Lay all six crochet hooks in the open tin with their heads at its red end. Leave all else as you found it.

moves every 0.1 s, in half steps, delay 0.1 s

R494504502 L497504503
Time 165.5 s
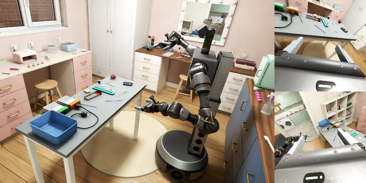C527 R555589624429518432432507573110e605582736 L524669520433531567568491572110e625665465

R496496501 L497500503
R494488500e511438488 L496492501e533484501
R496476501e509426489 L496478501e533470501
R496464501e509414489 L496466501e534456503
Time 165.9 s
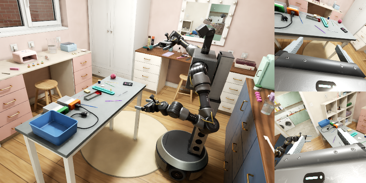C527 R555587624429518432432507573110e605581736 L523667520433530567568491572110e625665464

R496456501e512406490 L497456503e533450501
R494448502e514400488 L497448503e530446498
R496448501e514400488 L496448501e531448499
R496452501e512404490 L496454501e533450501
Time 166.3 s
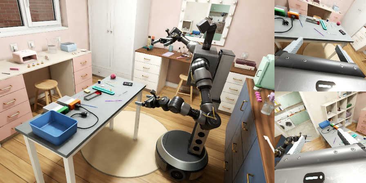C527 R555577624429518432432507573110e605572736 L524657520433530567569491572110e624656464

R494456502e512406490 L496458501e534452503
R494456502e512406490 L497458503e535450501
R494458502e511408488 L497460503e537452503
R496458501e511408488 L497460503e537454503
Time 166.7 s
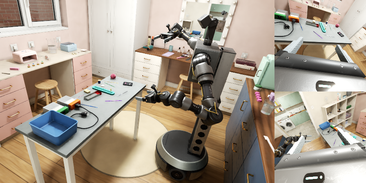C527 R555568624429518432432507573110e605563736 L524648520433531567569491572110e624647464

R494460500e511410488 L496462501e535456504
R493460501e511410488 L496464501e535456504
R494460502e512410490 L496464501e537454503
R494460502e512408490 L496462501e537454503
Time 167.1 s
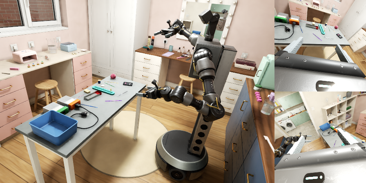C527 R555560624429518432432507573110e605554736 L524640520433531567569491572110e624638464

R496460501e511408488 L497460503e537454503
R496460501e511408488 L497462503e537456503
R494462502e511410488 L496464501e538456504
R494458502e512406490 L494462502e538454504
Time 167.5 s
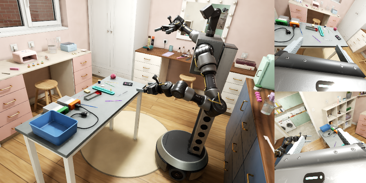C527 R555550624429518432432507573110e605544736 L524631520433531567568491572110e624628464

R494462502e509408489 L494464502e539454506
R494470502e506416489 L497472503e541458507
R494484502e506430489 L497486503e542472506
Re509440489 Le541486504
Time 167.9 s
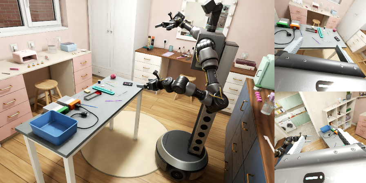C527 R555544624429518432432507573110e605539736 L524625520433531567569491572110e624622464

hold
hold
L496502501
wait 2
B502500504
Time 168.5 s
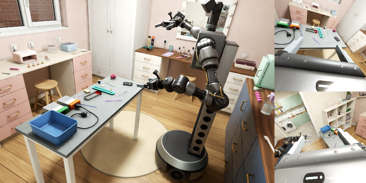C527 R555544624429518432432507573110e605538736 L524624520433530567568491572110e624621464

B505500511
B510500519
B514500526
R489504499e549388487 L493504501 B517500533
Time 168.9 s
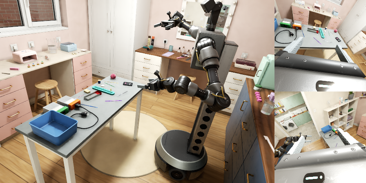C527 R552544621432518429429506570110e599538735 L524624516430530565566491575110e626621464

Re546392489 B520501541
L497504497 B525501548
Re511460488 B528501553
R493502501 B532502561
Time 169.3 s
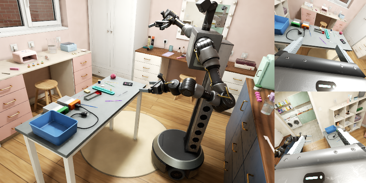C527 R541544610441518422421506561110e579530731 L526624502423530556556491582110e633620464

R489504499e506464489 L491504502 B534502568
B536502568
B537503571
L499504498 B539503577
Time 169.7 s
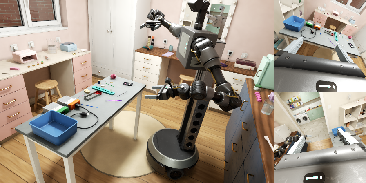C527 R524544590458518411410507544110e538532716 L532624482413531539538491592110e645620466

B541503579
Re512460492 B542503580
B542503582
B543503584
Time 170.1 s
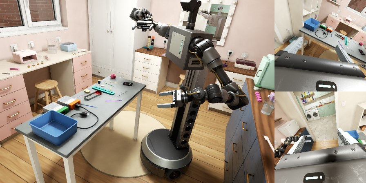C527 R512544563480518404403507521110e495533689 L545624460406531517515491598110e658620471

R507506505500498500500 L505508506 B546504589
B544504585
B542503580
R509488532 B540503578
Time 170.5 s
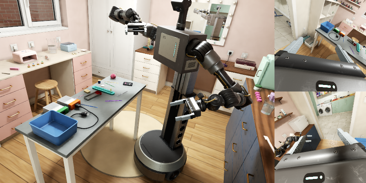C527 R506545527507519402400507495110e459532653 L565627436405531493489490599110e673621483

L485482534496500498500 B538503577
B538503574
B536503569
R472510516 B534503564
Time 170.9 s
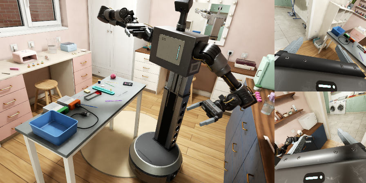C527 R509543502528518406404507473110e433535620 L587624428409530470466491594110e682621495

Re530436406 L504508489 B531502558
R519504486 L512512487 B528502552
Re539430411 L505506496 B525502547
R493506517 B522502543
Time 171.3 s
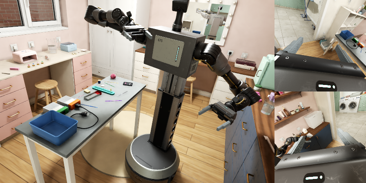C527 R513543478543518412410508458110e419534583 L603625418416530456451491587110e686621504

R502508546500494503500e542444417 B518501534
Re543448418 B513501525
L512492524498502501500 B509501518
Re543462412 B505501512
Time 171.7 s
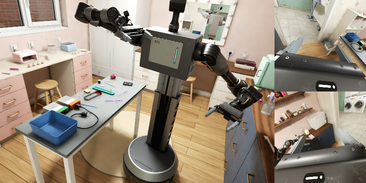C527 R513541465549516414413509452110e416528562 L612624418421531448443491582110e688621515

R521534537e531530373 L495504497 B503501505
B507501503
R513532549504486505500 B515501504
B525501503
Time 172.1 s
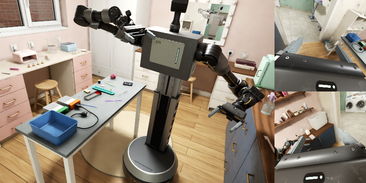C527 R515540461551517415414510450110e414533552 L615625416421531447442491581110e688621516

B535501503
R524534537 B544501503
B552501505
B558501506
